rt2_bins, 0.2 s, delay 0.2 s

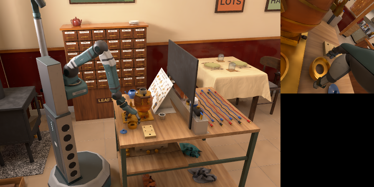R 311 -423 53, 0 0 -100, 49 -87 0, 90, tips 15 -6 124, 21 99 125, 4 99 125. Base. Camera -555 -1583 974, 57 70 -43, 77 -64 -1

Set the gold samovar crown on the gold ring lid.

0 128 128 124 128 128 128 15 128 128 128 128 128 128 128 128 128 128 128 128
